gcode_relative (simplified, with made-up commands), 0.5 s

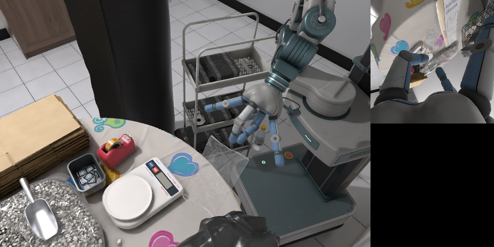R 455 114 219, 65 30 -70, 63 30 71, 31, tips 0 -25 158, 124 0 138, 0 25 158, -124 0 138. Camera 726 522 824, -19 -62 -76, -96 29 -1

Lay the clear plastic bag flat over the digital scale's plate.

G91 G1 X16.1 Y4.7 Z-18.6 A-1.5 B3.0 C4.2 S16.8
M100 (thumb) 0.0 7.5 -1.8
M100 (index) -0.7 0.0 0.9
M100 (middle) 0.0 -9.3 -2.1
M100 (ring) 0.9 0.0 0.7
